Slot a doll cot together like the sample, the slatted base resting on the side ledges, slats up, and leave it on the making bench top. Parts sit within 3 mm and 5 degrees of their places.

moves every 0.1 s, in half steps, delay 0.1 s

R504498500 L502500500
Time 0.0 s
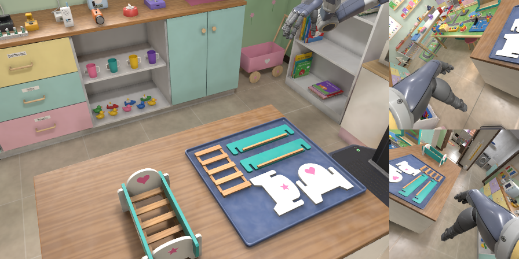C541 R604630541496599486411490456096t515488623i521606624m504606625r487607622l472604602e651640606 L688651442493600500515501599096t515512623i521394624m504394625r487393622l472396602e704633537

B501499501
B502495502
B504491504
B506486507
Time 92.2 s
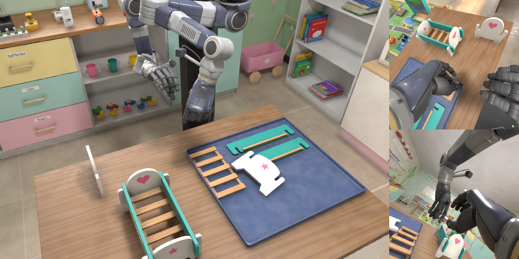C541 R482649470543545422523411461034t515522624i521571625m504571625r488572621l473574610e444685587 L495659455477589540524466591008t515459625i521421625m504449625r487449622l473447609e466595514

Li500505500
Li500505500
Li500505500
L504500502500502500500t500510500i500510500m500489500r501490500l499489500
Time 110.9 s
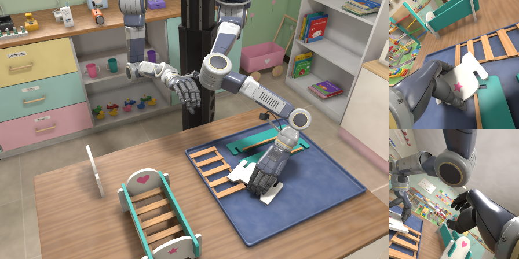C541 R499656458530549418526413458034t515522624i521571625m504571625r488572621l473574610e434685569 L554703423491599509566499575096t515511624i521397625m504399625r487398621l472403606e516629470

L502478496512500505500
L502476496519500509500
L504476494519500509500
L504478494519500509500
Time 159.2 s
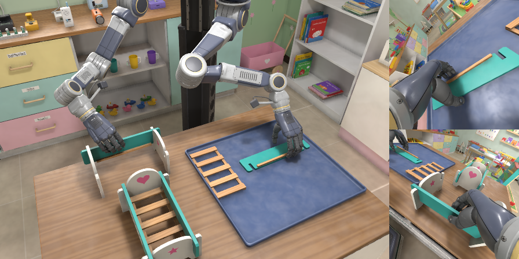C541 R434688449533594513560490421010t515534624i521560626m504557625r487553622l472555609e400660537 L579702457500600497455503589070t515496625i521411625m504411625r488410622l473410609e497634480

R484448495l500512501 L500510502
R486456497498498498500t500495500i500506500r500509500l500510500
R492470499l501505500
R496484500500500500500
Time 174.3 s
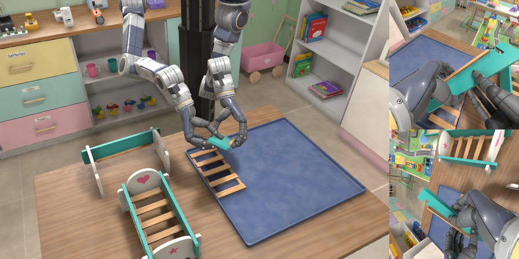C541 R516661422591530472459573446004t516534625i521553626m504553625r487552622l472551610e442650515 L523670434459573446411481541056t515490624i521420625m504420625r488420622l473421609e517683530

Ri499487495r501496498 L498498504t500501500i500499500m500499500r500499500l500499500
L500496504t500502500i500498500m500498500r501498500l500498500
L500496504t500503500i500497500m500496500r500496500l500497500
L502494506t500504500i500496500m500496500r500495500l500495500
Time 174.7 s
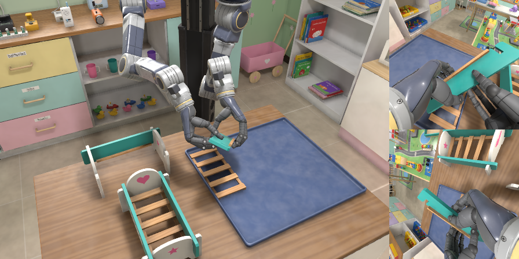C541 R516661422591530472459573446004t516534625i521553626m504553625r487551622l472550609e442650515 L523670434459573446411481541059t515492624i521418625m504419625r488420622l473421609e517683530

R498496502 L505490510t500505500i500493500m500493500r500492500l500488499
R494492502500498502500 L511478517t500502500
R490486501498494504500e491484491 L516468525i500497500l500494500
R482476499497488508500 L518464531502504498500
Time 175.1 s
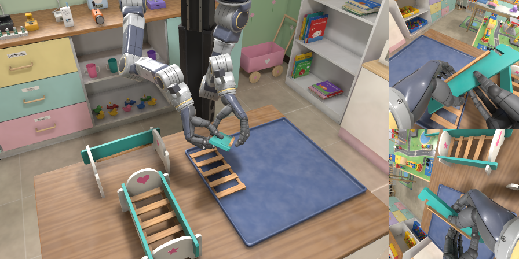C541 R516660422591531472459573446004t516534625i521553626m504553625r487551622l472550609e441649515 L525668435459573446411481541070t515497624i521411625m504412625r488412622l473409608e516682529

R474466498495484514500t501520493m500498498l500501500 L520466531504508494500
R468456496495478518500 L516476525507512489500
R464450495494474523500 L511488519509516485500
R462446495492472525500 L507500512511520481500
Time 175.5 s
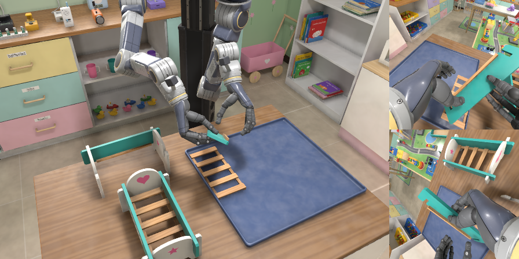C541 R511654421590539482459567438004t516534625i521553626m504553625r487551622l472550609e439643511 L529662441460577450412483545070t515496624i521411625m504411625r488411622l473410609e514681525

R462444497492472525500 L503510508513522479500
R462444495494472525500 L500516506513524479500
R462446495494472525500 L498516504513524479500
R464448497492472523500 L496518500512524477500
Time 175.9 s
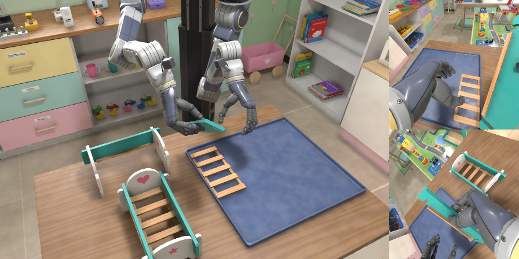C541 R502643420583555498461556427004t516534625i521553626m504553625r487551622l472551609e437630507 L530664443465586464419491558070t515496624i521411625m504411625r488411622l473410609e515680523

R466452498492474523500 L494522496512524477500
R470462498490474525500 L492524495513524479500
R476474500488472525500 L490526495515524479500
R484488501488472523500m500498500 L489526493512524477500
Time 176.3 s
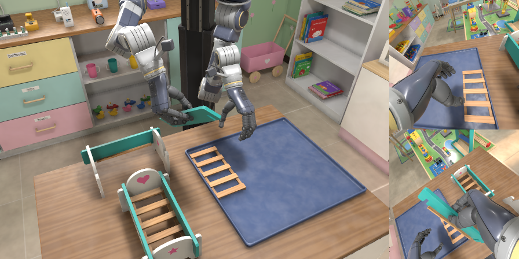C541 R495634419571569510469545416004t516534625i521553626m504553625r487551622l472551609e438617504 L530669443474594478430498571070t515496624i521411625m504411625r488411622l473410609e516681522

R488498503487472521500 L487526491512524477500
R490504505485474521500 L487526493513524479500
R490504505485474521500 L487526493513524479500
R490506505485472521500 L490522495511522481500
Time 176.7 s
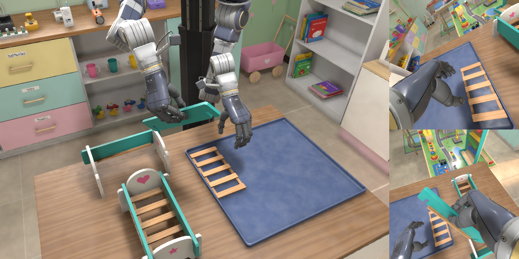C541 R491634419556582516481532407004t516534625i521553626m504553625r487551622l472551609e440613504 L528675441488599492444500583070t515496624i521411625m504411625r488411622l473410609e517681522

R492506505485472521500 L492518497509516485500
R492508505486474523500 L494512498505512490500
R492508507486474523500 L496506500504508494500
R492508507487472521500 L498502502
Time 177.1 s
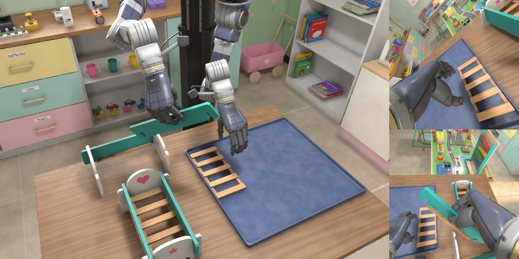C541 R489636419537591517497520402004t516534625i521553626m504553625r487551622l472551609e440612504 L527680440499600500456500590070t515496624i521411625m504411625r488411622l473410609e517681522

R490508507487472521500 L498500502
R492506507485472521500
R490508507485474521500e486508501
R481516509487474521500e474514502
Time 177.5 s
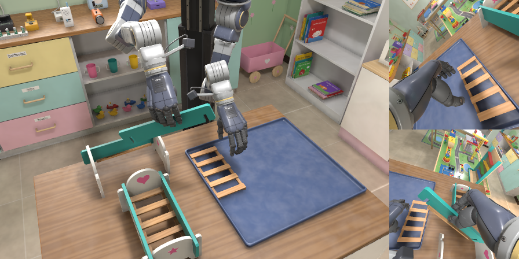C541 R487638420518597513515511402004t516534625i521553626m504553625r487551622l472551609e439614504 L526681440500600501457500590070t515496624i521411625m504411625r488411622l473410609e517681522

R467522510487474519500e464528503 Le496498500
R451532514487476517500
R435540517487478517500
R425550519489480515500
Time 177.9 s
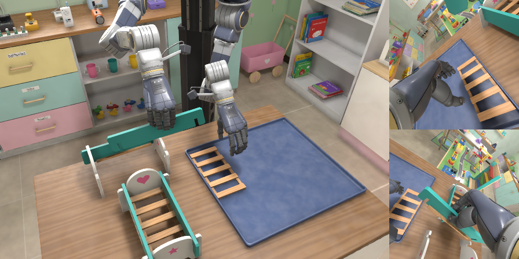C541 R480644421502600505533504406004t516534625i521553626m504553625r487551622l472551609e431620505 L526680440500600500457500590070t515496624i521411625m504411625r488411622l473410609e517681522

R423554520489480513500
R435550517493484511500
R453542513495490508500
R473528508496494504500
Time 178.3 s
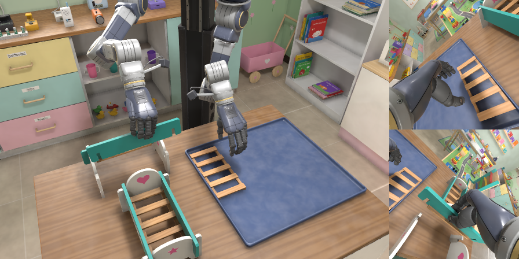C541 R465654424492600498545501411004t516534625i521553626m504553625r487551622l472551609e418632510 L526681440500600501457500590070t515496624i521411625m504411625r488411622l473410609e517681522

R486518505498496502500
hold
hold
R500498502
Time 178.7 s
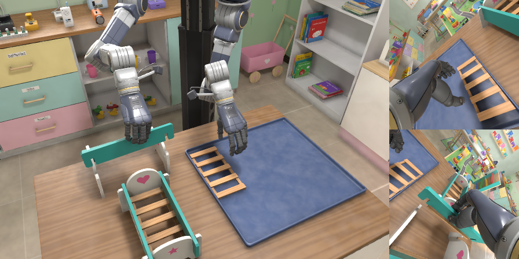C541 R460660425489599495549501413004t516534625i521553626m504553625r487551622l472551609e415636512 L526680440500600500457500590070t515496624i521411625m504411625r488411622l473410609e517681522

hold
R500500504 Lt500495500i500504500m500503500r500503500l499502500
R498504506498500502500 Lt500487500i500513500m500512500r500511500l499511500
R497512508496498504500e490506507 Lt500487500r500512500
R497526512494496504500e485516511 Lt500488500i500512500m500512500r500512500l500507499
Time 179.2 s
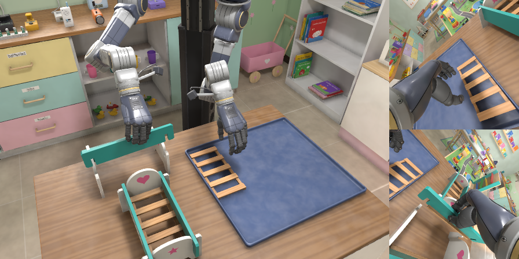C541 R460661425488599494549501413004t516534625i521553626m504553625r487551622l472551609e415637512 L526680440500600500457500590055t515488624i521419625m504418625r488417622l473418611e517681522

R495536514492496507500 Lt500490500i500505500m500511500r500510500l500508499
R493538515494496504500 Li500505500m500505500r500505500l500505500
R495532512 Lt500498500i500505500m500504500r500504500l500505500
R497524510 Lt500502500i499500500m501500500
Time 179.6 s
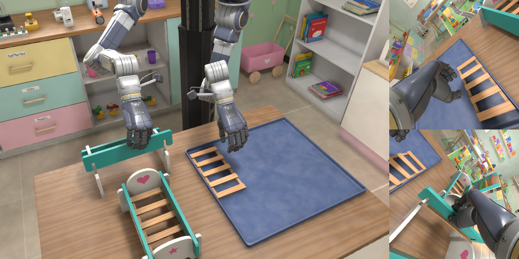C541 R458669428485598490551499414004t516534625i521553626m504553625r487551622l472551609e411642516 L526680440500600500457500590034t515477624i521428625m504429625r488428622l473427609e517681521

R498514506 Lt500497500i500502500m500503500
Lt500498500m500501500
Lt500497500
Lt499500500
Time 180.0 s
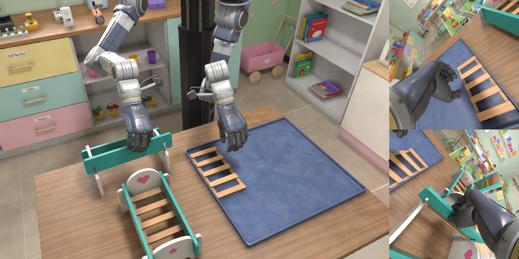C541 R458672428486598490551499414004t516534625i521553626m504553625r487551622l472551609e411644517 L526680440500600500457500590030t515476624i521430625m504431625r488430622l473428609e517681521

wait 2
R500500504498500502500
R500502504m500499499
R500506502
R500508502
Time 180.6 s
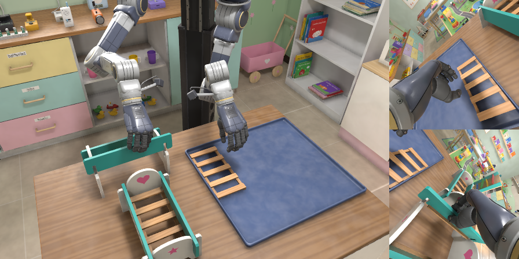C541 R458672428485598489551499414004t516534625i521553626m504553625r487551622l472551609e411645518 L526680440500600500457500590030t515476624i521431625m504431625r488430622l473428609e517681522

R500514504500498502500
R500520504
R500524502
R500526502
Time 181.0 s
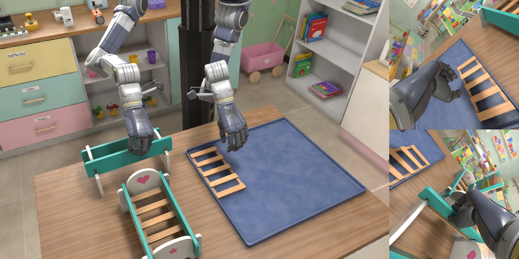C541 R458676429484598489552499415004t516534625i521553626m504553625r487551622l472551609e411646518 L526680440500600500457500590030t515476624i521431625m504431625r488430622l473428609e517681522

R498522502
R498518502
R500516502
R500520502
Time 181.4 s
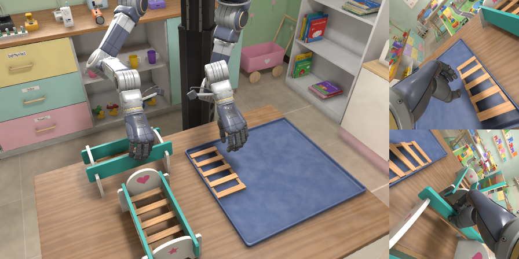C541 R458681428484598489552499415004t516534625i521553626m504553625r487551622l472551609e411648519 L526680440500600500457500590030t515476624i521431625m504431625r488430622l473428609e517681522

R500522502
R498524502
R498520502
R500516502498500500500
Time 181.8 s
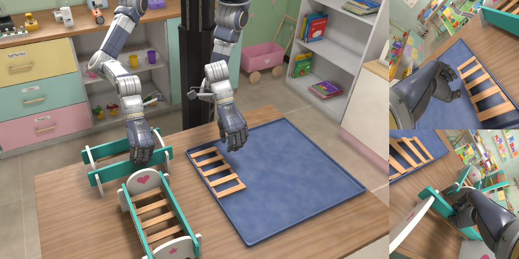C541 R458687428484598490552499415004t516534625i521553626m504553625r487551622l472551609e412651521 L526680440500600500457500590030t515476624i521431625m504431625r488430622l473428609e517681521

R500510504t500521492m501499500r501496498
R500506504
hold
hold
Rt500515495i499490497m500499500r500497498
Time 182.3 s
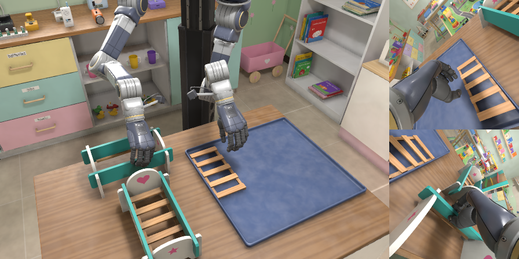C541 R458688428484598488552498415004t516534625i521553626m505554626r488551622l472551609e412652521 L526680440500600500457500590030t515476624i521431625m504431625r488430622l473428609e517681522

Rt500505499i500497499r500499500
Rt500499500i500501500m500501500r500501500l500501500
Rt500498500i500504501m500502500r500502500l500503500
Rt500497500i500505501m500504500r500504500l500504500
Rt500496500i500505500m500505500r500504500l500505500
Rt500490499i499510499m500511499r500516500l500514500
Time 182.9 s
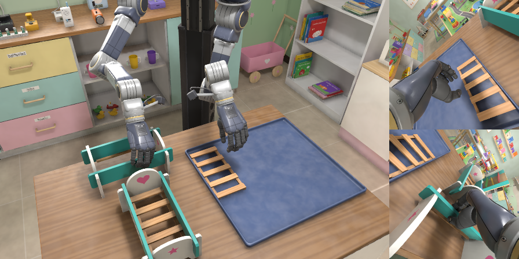C541 R458689428484598489552499415010t516532625i522558628m504556626r487553622l473553609e412652521 L526681440500600501457500590030t515476624i521431625m504431625r488430622l473428609e517681521

Rt500489499i500516498m500511499r501513500l500517500
Rt500494500i500513498m500511500r501509499
Rr500506500l500509500
hold
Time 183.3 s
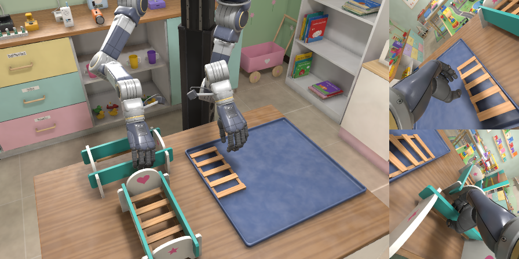C541 R458689428484598489552499415032t515522624i521570626m504568625r488567622l473570609e412652521 L526680440500600500457500590030t515476624i521431625m504431625r488430622l473428609e517681521

Ri500500499
hold
hold
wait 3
R500492502
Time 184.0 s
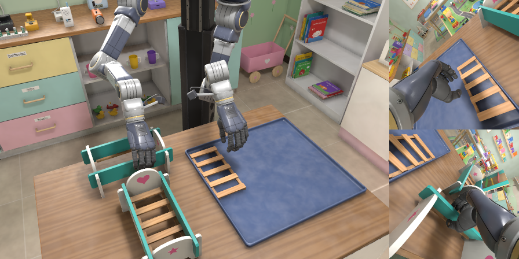C541 R458689428484598489552499415034t516522625i521572625m504571626r488571622l473574609e412652521 L526680440500600500457500590030t515476624i521431625m504431625r488430622l473428609e517681521

R502482504
R503468508
R499458510498500500500e488486497
R487448515496500496500e476490506 L498502500
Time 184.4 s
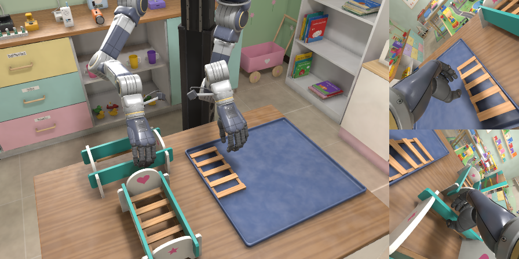C541 R458684429484598488552498415034t516522625i521572625m504571626r488571622l473574609e412651521 L526680440500600500457500590030t515476624i521431625m504431625r488430622l473428609e517681521

R474444524493498492500e467500516 L494508496
R454446531489496489500 L485516493
R439452539487496487500 L479524489
R427456541487496483500 L475532484
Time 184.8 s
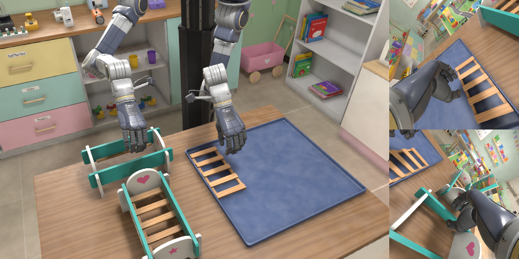C541 R451673434490598481553489416034t516522625i521572625m504571626r488571622l473574609e405651525 L524683438500600501457499590030t515476624i521431625m504431625r488430622l473428609e517681522

R421458544485496481500 L470538480
R417460544485496481500 L473542482498500500500
R417462544485496481500e467526567 L477540486
R417466544485496481500 L483534489
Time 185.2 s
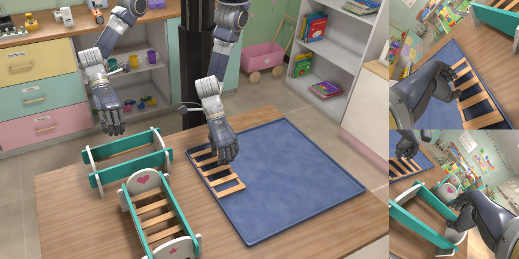C541 R435664443504595470553472420034t516522625i521572625m504571626r488571622l473574609e396659540 L518692434500600500457500590030t515476624i521431625m504431625r488430622l473428609e517681524

R417472546485496481500 L489528493
R415480546485496481500 L494518496
R413484546483496481500 L498510498
R413488546482496479500 L500504500
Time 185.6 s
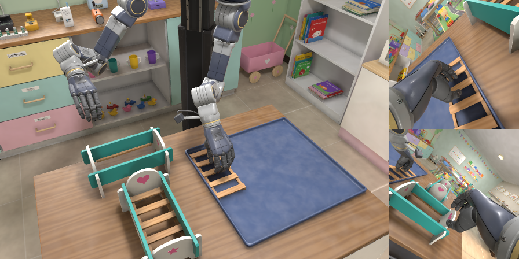C541 R417658452519589458550455426034t516522625i521572625m504571626r488571622l473574609e392665554 L516698432500600500457500590030t515476624i521431625m504431625r488430622l473428609e518682525

R417490544485496481500
R427492539487496483500
R440492532489496487500e495502520
R460494523491498491500e493498515
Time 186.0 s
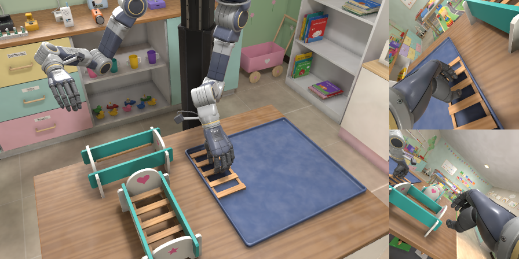C541 R400655461532580449544440434034t515522625i521572625m504571626r488571622l473574609e394670563 L516698432500600500457500590030t515476624i521431625m504431625r488430622l473428609e518682525

R475496514496498494500
R490498507
R498498502500500500500
R502498502
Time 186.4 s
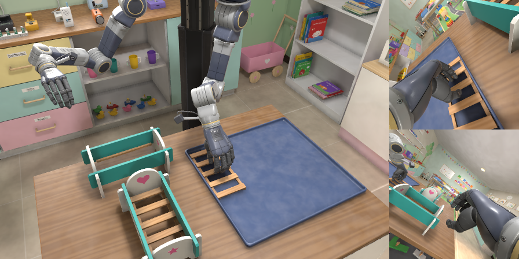C541 R395655463535577446543436436034t516522625i521572625m504571626r488571622l473574609e393670565 L516698432500600500457500590030t515476624i521431625m504431625r488430622l473428609e518682525

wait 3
R504500500 L502500502
R506500500 L504500502
hold
hold
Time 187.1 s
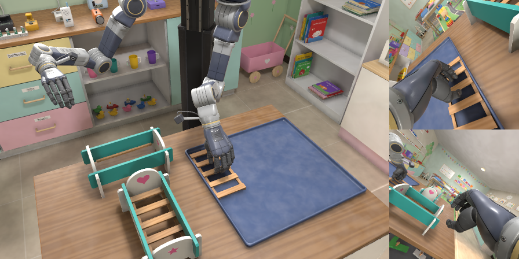C541 R395655463535577446543436436034t515522625i521572625m504571626r488571622l473574609e393670565 L516698432500600500457500590030t515476624i521431625m504431625r488430622l473428609e518682525

hold
L502502502498500502500
L502504502496500506500
L502510502495502510500
L504516502493502513500
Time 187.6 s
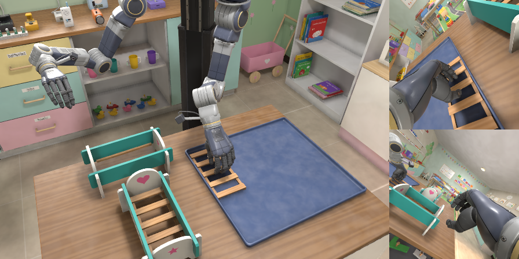C541 R395655463535577447543436436034t516522625i521572625m504571626r488571622l473574609e393670565 L516699432498600499457500590030t515476624i521431625m504431625r488430622l473428609e519682526

L504520502495500510500
L502520502497500508500
L502516502
L502510502
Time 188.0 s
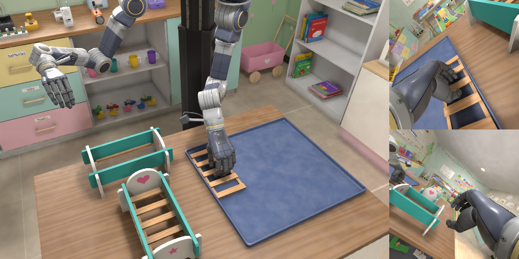C541 R395655463535577446543436436034t516522625i521572625m504571626r488571622l473574609e393670565 L516703432490599495458500591030t515476624i521431625m504431625r488430622l473428609e522684530

hold
hold
Lt500495500i500505500m500505500r500505500l500505500
hold
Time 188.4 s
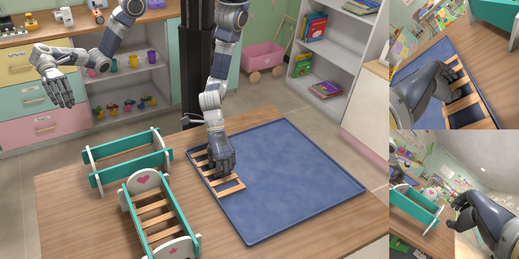C541 R395655463535577446543436436034t515522625i521572625m504571626r488571622l473574609e393670565 L516704432490599495458501591030t515476624i521431625m504430625r488430622l473428609e523684531

hold
Lt501496499m500501500
Lt501491498i500504499m500501500
Lt501488496i500506498m500502499
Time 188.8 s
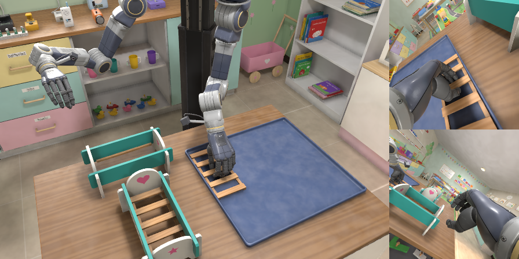C541 R395655463535577447543436436034t516522625i521572625m504571626r488571622l473574609e393670565 L516704432490599495458500591020t515470624i521436625m504435625r488435622l473433609e523684531

Lt501493498i500504499r500505500l500505500
Lt500495499l500506500
Lt500496499i499504499r500503499
L502500502498500498500t500491497i499506498m500503499r500502499
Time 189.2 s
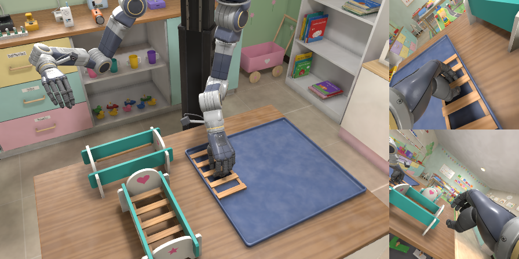C541 R395655463535577446543436436034t515522625i521572625m504571626r488571622l473574609e393670565 L516704432490599495458500591017t515468624i521436625m504436624r488437622l472438609e523684531

L500500502494498496500t501489497r500502499
L500500502492500497500t501488497i500506499r500501500
Lt501489497
Li500507498r500502499
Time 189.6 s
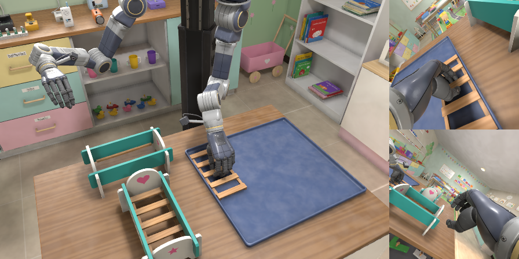C541 R395655463535577446543436436034t516522625i521572625m504571626r488571622l473574609e393670565 L516704432492599491458505591016t515467623i521436625m504436624r488437622l473439609e524684533

L500500502r500503499
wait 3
L502498502
L502496502
L502490502
L502484502
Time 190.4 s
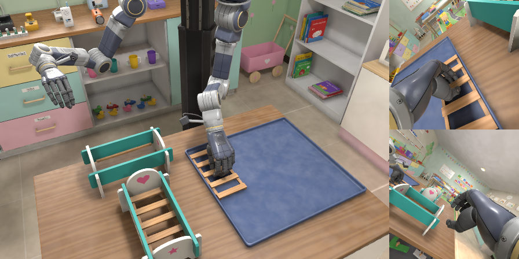C541 R395655463535577446543436436034t516522625i521572625m504571626r488571622l473574609e393670565 L516704433492599491458505591016t515467623i521437625m504436624r487437622l473439609e524684533

L502482502
L502480502
L502480502
L502482500
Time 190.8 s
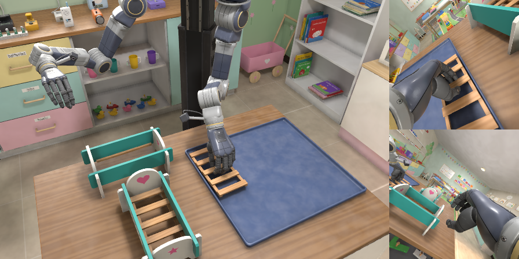C541 R395655463535577446543436436034t516522625i521572625m504571626r488571622l473574609e393670565 L516701433492599491458505591016t516467623i521437625m504436624r487437622l473439609e524684532

L502486502t499489497
L502492502
hold
hold
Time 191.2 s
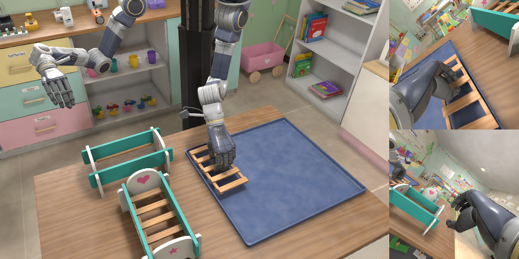C541 R395655463535577446543436436034t515522625i521572625m504571626r488571622l473574609e393670565 L517698433492599491458505591016t515467624i521437625m504436624r487438622l473439609e523684531

L500494502
L498488502
L492476503500506500500
L484464503500512500500
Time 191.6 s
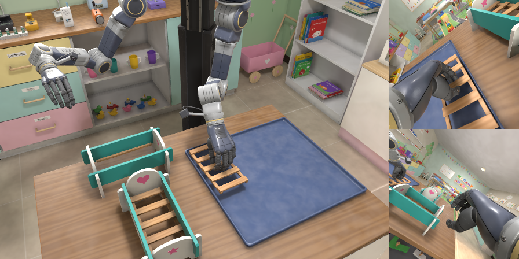C541 R395655463535577446543436436034t515522625i521572625m504571626r488571622l473574609e393670565 L516697433492599491458505591016t515467624i521437625m504436624r487438622l473439609e522684530

L472450504500518500500
L462440505500524500500
L454432507500530500500
L450428508502534500500
